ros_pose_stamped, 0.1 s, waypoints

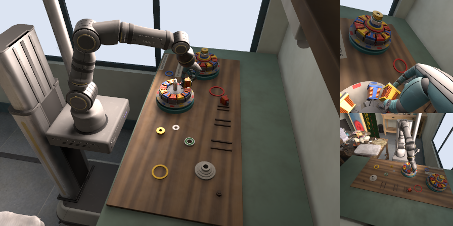R 461 174 119, -29 2 -96, 85 47 -25, 17, tips 12 19 104, 13 59 105, 6 37 53. Base. Camera 545 -699 765, -13 71 -69, 98 18 0
pose: {position: {x: 0.4605, y: 0.1738, z: 0.1189}, orientation: {x: -0.509, y: -0.848, z: 0.068, w: 0.130}}
gripper: {position: 0.0168}
thumb: {thumb_x: 0.0122, thumb_y: 0.0186, thumb_z: 0.1041}
index: {index_x: 0.0132, index_y: 0.0587, index_z: 0.1051}
middle: {middle_x: 0.0057, middle_y: 0.0372, middle_z: 0.0532}
base: {forward: 0.0000, left: 0.0000, turn_left: 0.000}

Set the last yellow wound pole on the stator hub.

pose: {position: {x: 0.4609, y: 0.1735, z: 0.1095}, orientation: {x: -0.510, y: -0.848, z: 0.068, w: 0.130}}
gripper: {position: 0.0021}
thumb: {thumb_x: 0.0146, thumb_y: 0.0346, thumb_z: 0.1001}
index: {index_x: 0.0147, index_y: 0.0446, index_z: 0.1014}
middle: {middle_x: 0.0057, middle_y: 0.0373, middle_z: 0.0532}
base: {forward: 0.0000, left: -0.0009, turn_left: 0.000}
